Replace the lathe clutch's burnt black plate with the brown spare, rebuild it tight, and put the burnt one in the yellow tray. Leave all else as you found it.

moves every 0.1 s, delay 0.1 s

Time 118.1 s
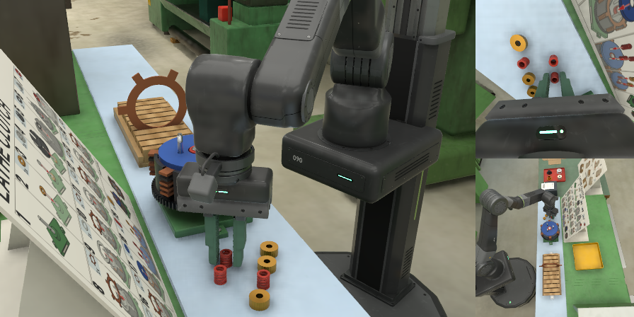C525 R499603386500600500401500517028e542493451

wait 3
R500485501
R499469502500501500500
R496453506500503500500
R490445511500507500500
R480442520500513500500
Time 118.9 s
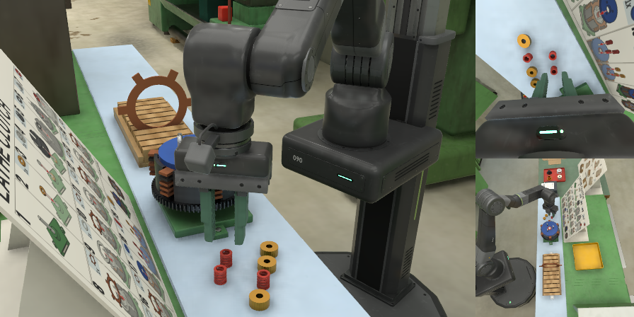C525 R498595387500600500402500518028e543489455

R471447528500518500500
R464462535500522500500
R463480537501524500500
R469498531501520500500
R478511522500514500500
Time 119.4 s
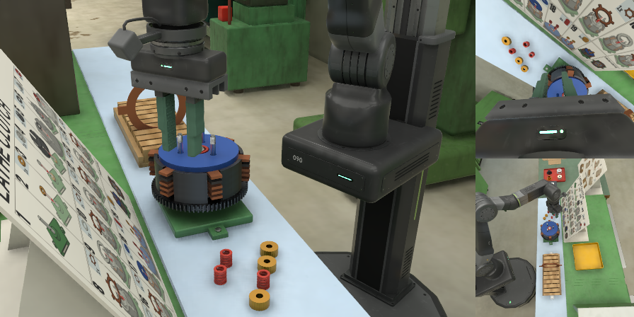C525 R482569402500600500414500551028e539481469

R489519512500508500500
R496520505
R500512501
R501503501
hold
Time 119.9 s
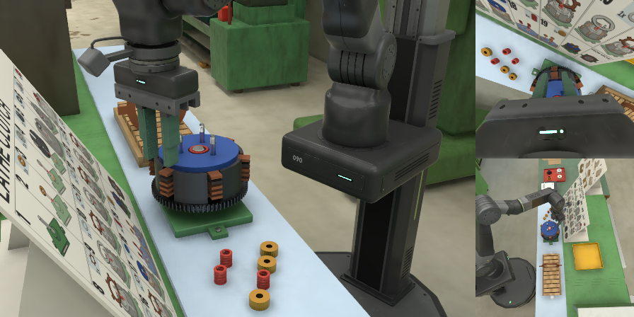C525 R476577408500600500422500562028e535482469

hold
R500508500
R500516500
R501517501
R501514501
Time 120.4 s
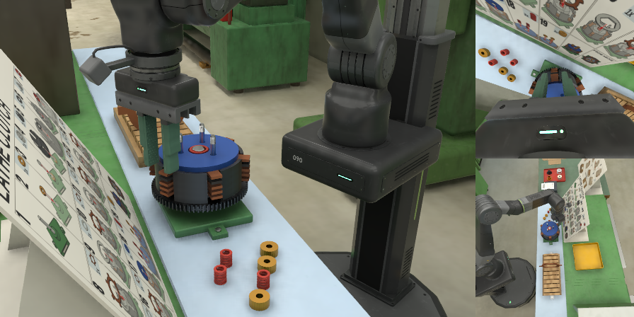C525 R476580407500600500421500562028e535483468

R501508501
hold
hold
R500499501500500500472
hold
hold
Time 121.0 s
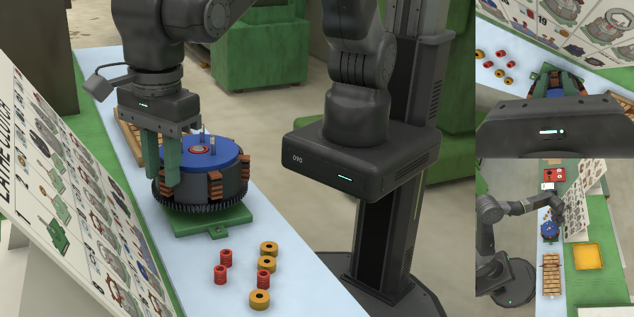C525 R476584408500600500421500562028e534484467

hold
hold
hold
hold
hold
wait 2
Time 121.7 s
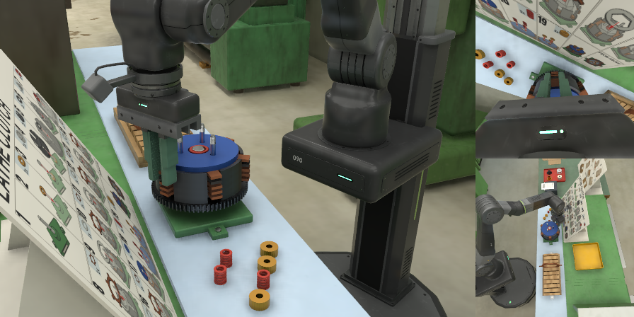C525 R476584407500600500421500562016e534484467

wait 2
R500495501497500502500
R500490501494500505500
R500486501492500506500
R501485500492500506500
R501487500494499505500
R501488500495498504500
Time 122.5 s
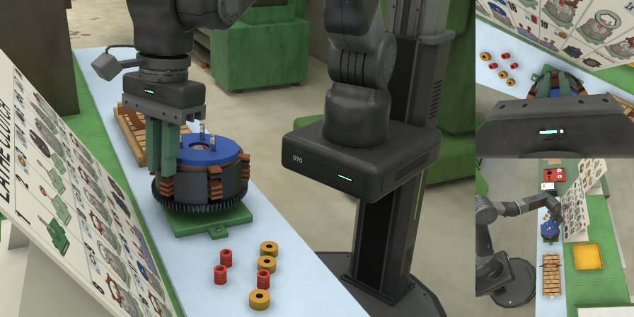C525 R476581407494599491421500562016e538479472

R502491499496497502500
R504494498498496501500
R504498498501495500500
R504500498501495499500
R503501499501496499500
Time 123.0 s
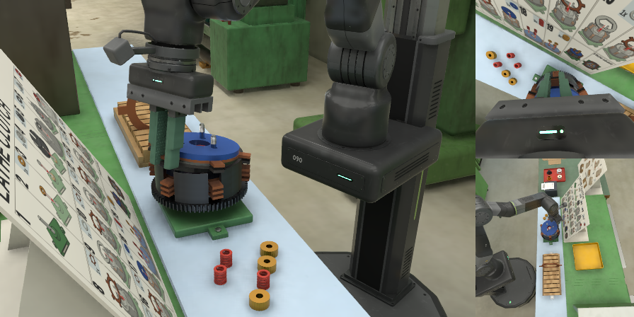C525 R477578407489598485418500557016e540477475

R502501499502497499511
R502501500
hold
hold
hold
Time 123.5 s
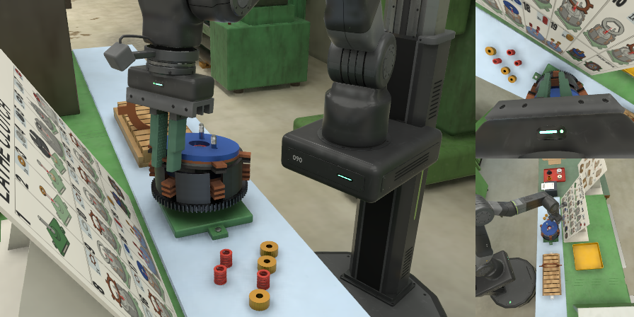C525 R478579406491599487416500554017e540478473

hold
hold
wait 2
R500487501
R501474501500501499500
R503472503499508498500
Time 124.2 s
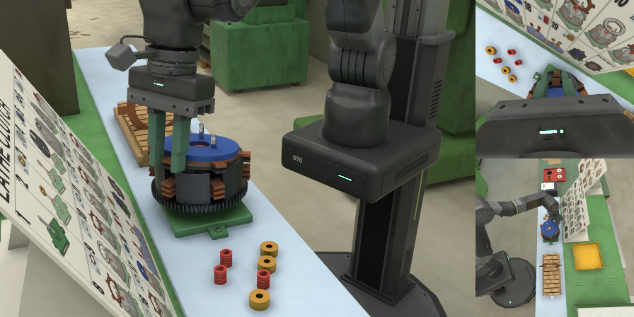C525 R478579406491599487416500554027e540478474

R505480506498517497528
R509489509498528496500
R513496511497537495500
R514499512497542494500
R514500512497542493500
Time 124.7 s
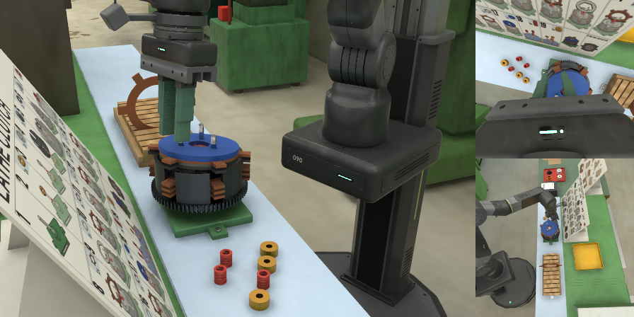C525 R481569409492599487437505577027e544474480

R513500511497539494500
R511501510498534495500
R507508507498523497500
R503516502499512498500
R501519500
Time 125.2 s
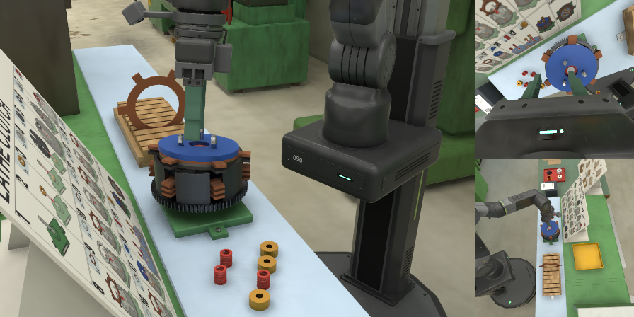C525 R487570414493599487505514599055e547471484

R499516499500501500460
R500509500500500500460
R500503500500500500460
hold
R500499501499500500490
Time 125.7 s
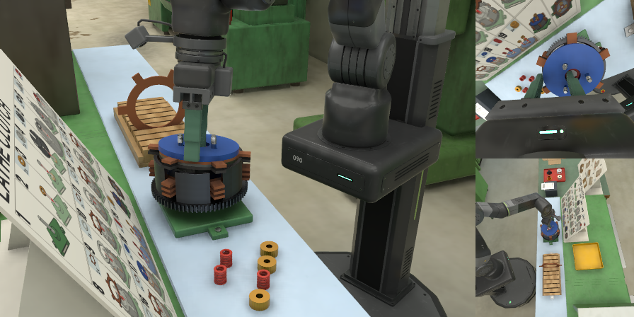C525 R487577413494599487509513599048e545473480

R500499501500500500490
R501499501500500500490
hold
hold
hold
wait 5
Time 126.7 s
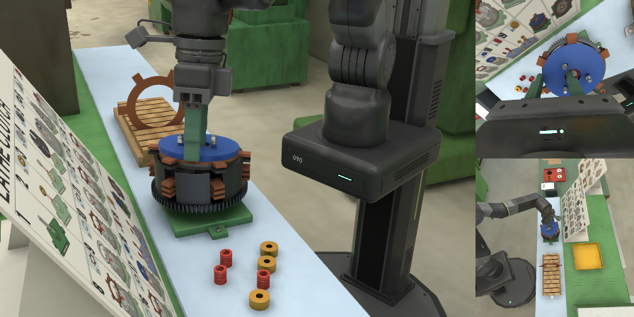C525 R487577413493599487509513599047e545473481

R501496501506500498500
R501493501511500495500
R501486501510500495500
R500480502505500498500
R499476505502500500500
R495475510
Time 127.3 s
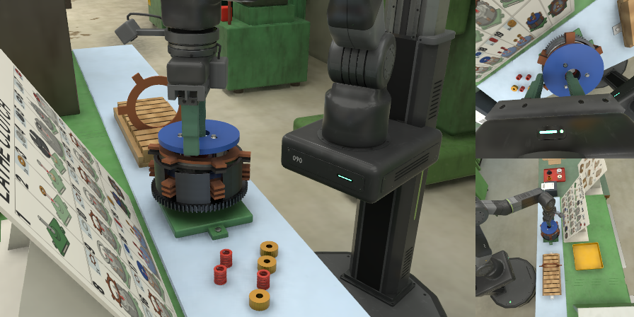C525 R487573414499600499509501600047e544475477

R486479526
R477486542
R470490552
R466489555
R463489556
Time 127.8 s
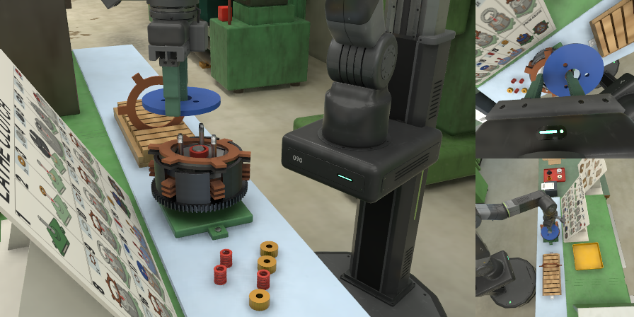C525 R478564429499600499509501600047e543471487

R461489555
R459491553
R457492550
R454495548
R452497547
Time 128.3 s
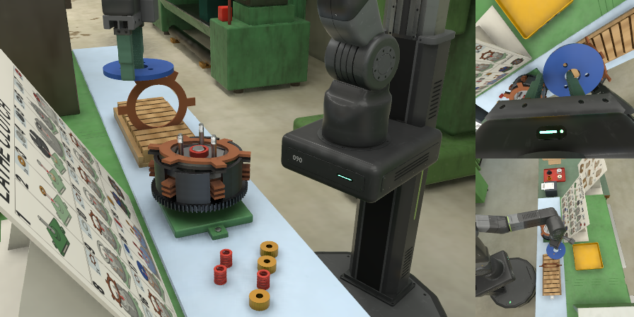C525 R457560458499600499509501600047e536471496

R450501545
R450505542501500500500
R454520536
R459535530
R463546525
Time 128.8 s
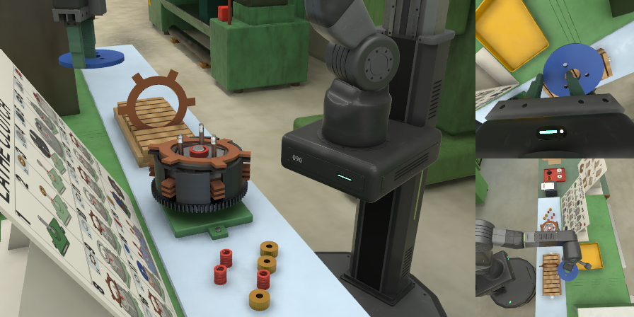C525 R431564480500600499509501600047e518478499

R467550522
R471552518
R477551514
R487544508
R496535503
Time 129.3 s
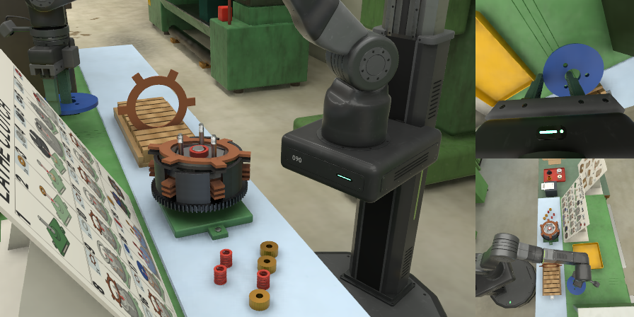C525 R414592491500600499509501600047e498492500

R501523500
R501516500501500500510
R501508500501500500507
hold
hold
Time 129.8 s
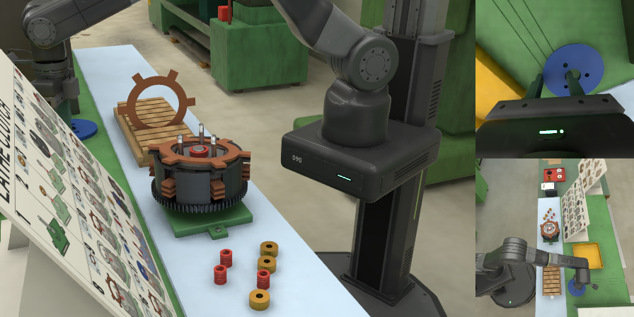C525 R413605492500600499509501600047e492498499

hold
hold
hold
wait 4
R502500499
hold
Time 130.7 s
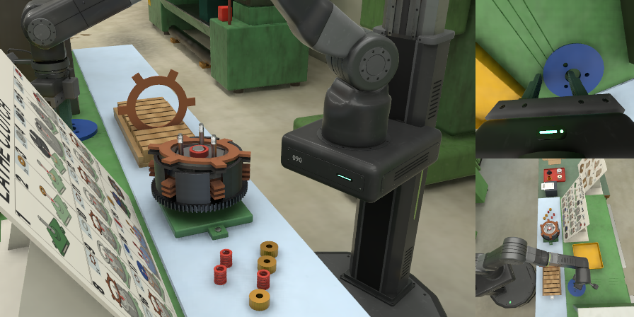C525 R413605492500600500509500600054e492498498

hold
hold
R501487500
R502473499
R506462497
R512458493500500501472
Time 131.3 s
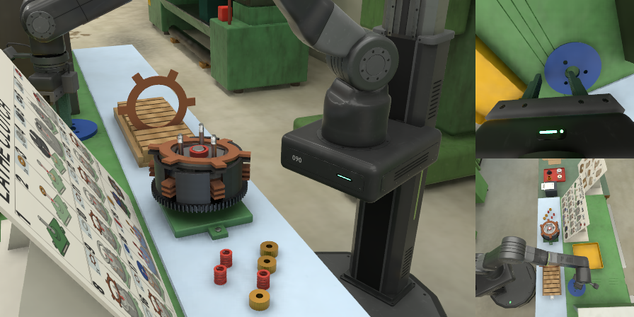C525 R413600492500600500509500600054e494496499

R524456485499500501500
R535455478
R539454475498500500500
R540454474
R541457472498500500500
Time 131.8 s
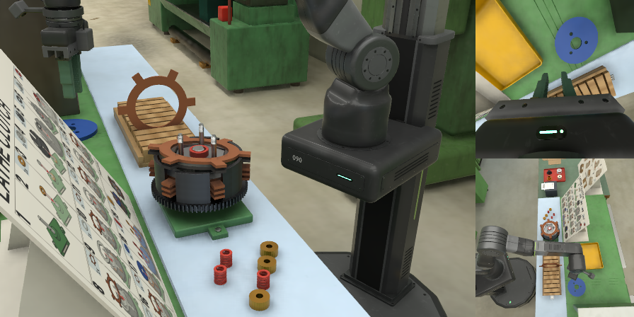C525 R426577483498600498509502600026e511482499

R541463469498500501500
R542477466498500501500
R544492462498500500500
R544502458498500500500
R544505454498500501500
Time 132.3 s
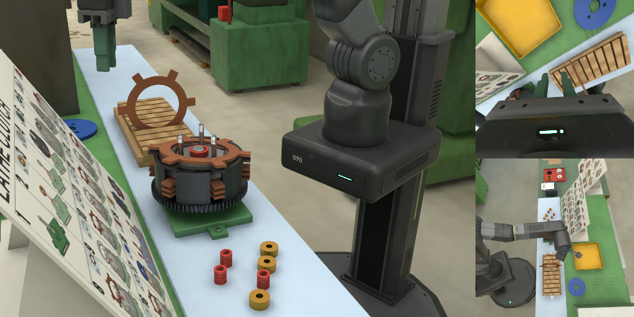C525 R448562466497600495509505599026e532472498

R544505452497500501500
R543505450497500501500
R540506449497500501500
R538506447497500500500
R536505446497500500500
